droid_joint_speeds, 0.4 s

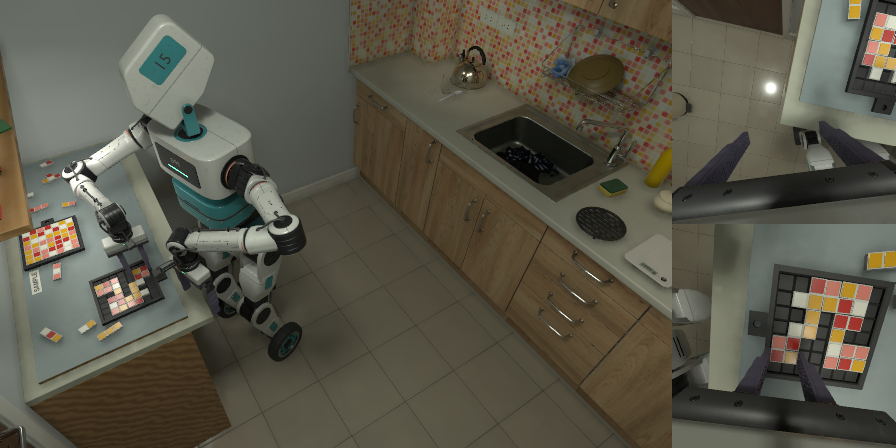R joints 70 21 -81 108 73 -97 13, 377 -38 41, 0 0 -100, 95 -32 0, 48. L joints 119 66 -123 130 95 -78 61, 341 270 106, 0 0 -100, 0 -100 0, 128. Torso joints 393. Base. Camera 705 1091 1256, -55 -43 -72, -63 78 1

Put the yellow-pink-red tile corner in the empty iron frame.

[0.00, 0.00, 0.00, 0.00, 0.00, 0.00, 0.00, 0.51, 0.00, 0.00, 0.00, 0.00, 0.00, 0.00, 0.00, 0.00, 0.000, 0.000, 0.000, 0.000]
